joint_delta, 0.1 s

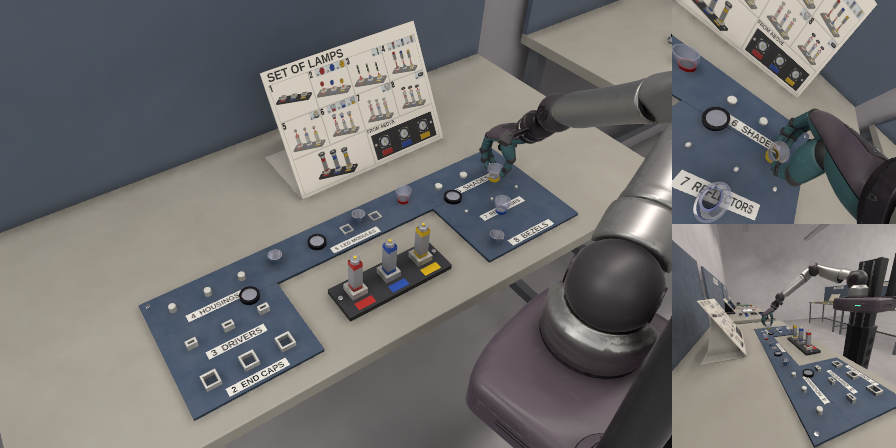R joints 79 72 47 80 -46 17 -18, 508 -414 47, 0 1 -100, 98 -18 0, 27, tips 14 24 124, 23 67 125, 6 65 125, -10 41 57, -22 41 52. Torso joints 807. Camera -89 574 962, 55 -46 -70, -67 -75 -3

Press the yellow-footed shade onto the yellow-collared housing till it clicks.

R500410493586510483558485t503528491i499485495m500488495r500501499l500500500
